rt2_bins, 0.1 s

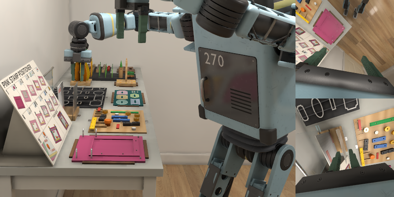R 349 -621 993, 3 -2 -100, -85 52 -3, 26. L 430 -44 1228, 0 0 -100, 0 100 0, 110. Base. Camera 979 879 1325, -54 -81 -25, -84 55 4

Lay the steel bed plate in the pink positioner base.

0 129 126 128 128 127 129 195 128 128 128 128 128 128 0 128 128 128
